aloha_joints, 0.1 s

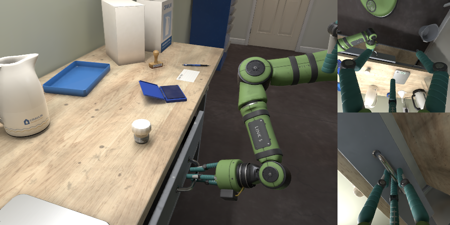R joints 78 35 -120 104 24 -104 43, 523 -306 51, 55 -70 -46, -35 31 -89, 19. L joints 142 -10 -133 38 -22 107 -143, 476 -6 482, 0 0 -100, 0 100 0, 102. Torso joints 621. Camera 820 153 594, -35 -78 -52, -92 39 4
[2.485, -0.174, -2.326, 0.660, -0.376, 1.873, -2.494, 1.00, 1.359, 0.612, -2.092, 1.814, 0.411, -1.807, 0.750, 0.19, 0.621]

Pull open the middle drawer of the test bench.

[2.480, -0.177, -2.327, 0.650, -0.377, 1.878, -2.496, 1.00, 1.354, 0.610, -2.090, 1.822, 0.414, -1.814, 0.757, 0.00, 0.621]
